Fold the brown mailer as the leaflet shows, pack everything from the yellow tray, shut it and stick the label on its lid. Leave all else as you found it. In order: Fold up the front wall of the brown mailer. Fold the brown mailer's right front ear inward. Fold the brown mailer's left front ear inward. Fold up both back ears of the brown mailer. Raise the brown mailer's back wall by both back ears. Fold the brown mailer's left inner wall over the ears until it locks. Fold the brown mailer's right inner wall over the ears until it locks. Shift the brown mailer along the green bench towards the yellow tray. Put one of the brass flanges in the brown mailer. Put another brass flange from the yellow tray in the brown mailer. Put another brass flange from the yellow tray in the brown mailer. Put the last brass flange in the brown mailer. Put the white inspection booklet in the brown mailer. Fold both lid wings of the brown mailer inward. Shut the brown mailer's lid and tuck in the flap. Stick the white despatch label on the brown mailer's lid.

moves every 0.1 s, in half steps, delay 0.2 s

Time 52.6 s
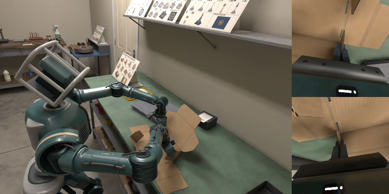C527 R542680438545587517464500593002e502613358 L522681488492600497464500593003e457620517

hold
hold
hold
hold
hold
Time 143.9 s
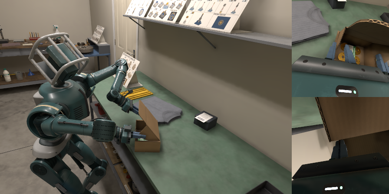C527 R505664458599514502498501600002e461611399 L495655507581558502507494400031e456599576

L503466541536546531500
L503464541538546531500
L503464541538546529540
L505466539538548529540
L510468532534550529540
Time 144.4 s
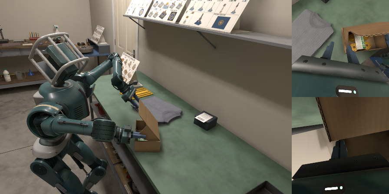C527 R505664458599514502498501600002e461610399 L493646517563577496467522408041e441592591

L524468513529552526535
L537470497525554526500
L546472486523556525500
L549472482521558525500e539486447
L551470481519558523500
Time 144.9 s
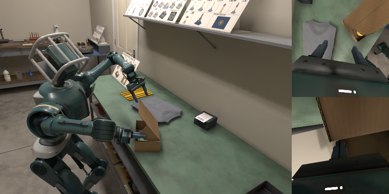C527 R505664458599514502498501600002e461610399 L498637522539592497424531443082e441590590

L549472478517556522500
L539480463513544520500
L524488443510532515500
L507498416507518511500
L494508396503506508500
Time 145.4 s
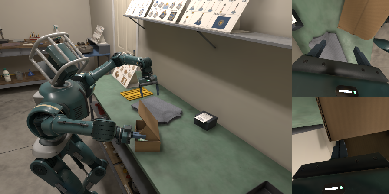C527 R505664458599514502498501600002e461610399 L510630516516599499402515492090e453588572

L482512391
L474516396500500502500
L466528437e504496468
L462542479
L464554499
